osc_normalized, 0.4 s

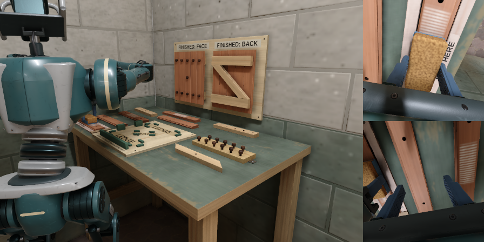R 574 -172 113, 0 1 -100, 50 -87 -1, 72. L 508 -45 44, 1 0 -100, -50 87 0, 51. Base. Camera -855 -307 361, 95 -18 -26, -19 -98 -1

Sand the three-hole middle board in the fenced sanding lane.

[0.000, 0.000, 0.000, 0.000, 0.000, 0.000, -0.31, -0.049, -0.028, -0.006, 0.000, 0.000, 0.000, 0.25, 0.000, 0.000, 0.000]
